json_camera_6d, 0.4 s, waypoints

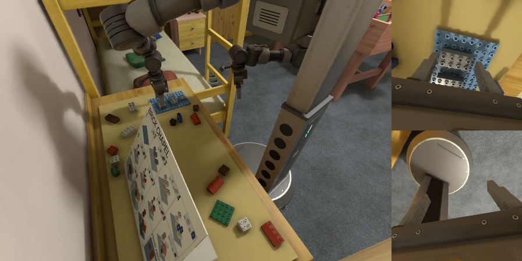R 241 -225 1107, 19 68 71, 14 -73 67, 110. L -180 -154 1001, 1 69 72, -43 -65 63, 70. Base. Camera 665, -1 -69 -72
{"right": {"position": [0.241, -0.225, 1.107], "rotation": [-0.971, 0.027, 0.238, 0.143, -0.731, 0.667], "gripper": 0.110}, "left": {"position": [-0.180, -0.154, 1.001], "rotation": [-0.904, 0.313, -0.291, -0.428, -0.648, 0.630], "gripper": 0.070}, "base": [0.000, 0.000, 0.000]}

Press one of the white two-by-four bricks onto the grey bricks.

{"right": {"position": [0.242, -0.225, 1.107], "rotation": [-0.971, 0.027, 0.237, 0.143, -0.731, 0.667], "gripper": 0.110}, "left": {"position": [-0.258, -0.163, 0.977], "rotation": [-0.900, 0.318, -0.297, -0.435, -0.646, 0.627], "gripper": 0.081}, "base": [0.000, 0.000, 0.000]}
